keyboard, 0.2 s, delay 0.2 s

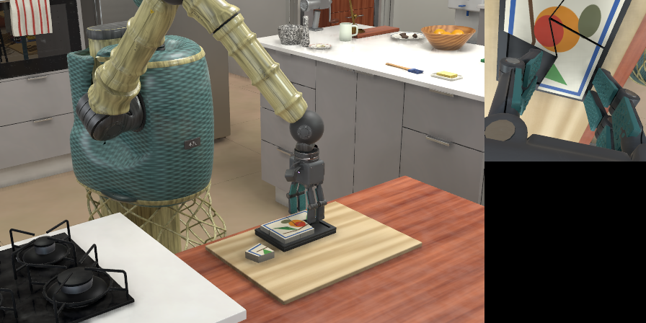R 148 765 1628, 0 100 0, -57 0 82, 63. Camera 818, -1 36 93, 100 3 0

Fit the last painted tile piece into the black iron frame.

> a15 r6 s22 q2
